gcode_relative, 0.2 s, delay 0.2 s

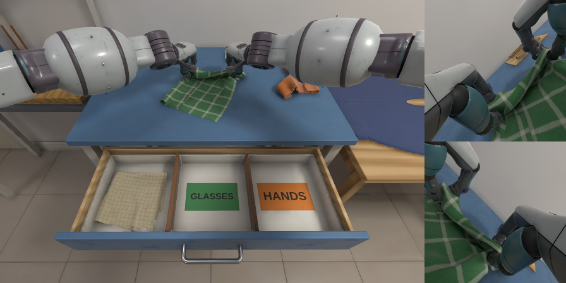R 962 -87 146, 35 -1 -94, 89 33 33, 0, tips 22 50 152, 30 69 154, 6 69 154. L 963 91 145, 34 0 -94, -89 32 -32, 1, tips 22 -47 152, 29 -69 155, 6 -68 153. Base. Head 0 50. Camera 231 0 598, 64 0 -77, 0 -100 0

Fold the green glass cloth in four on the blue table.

T1 G91 G1 X0.0 Y0.0 Z0.0 A0.0 B0.0 C0.0 S36.8
T1 M100 (thumb) 0.1 -5.0 0.7
T1 M100 (index) 0.0 5.9 0.4
T1 M100 (middle) 0.5 3.8 0.5
T2 G91 G1 X0.0 Y0.0 Z0.0 A0.0 B0.0 C0.0 S37.3
T2 M100 (thumb) 0.1 4.7 -0.2
T2 M100 (index) -0.8 -5.9 -0.4
T2 M100 (middle) 0.0 -4.1 -0.3
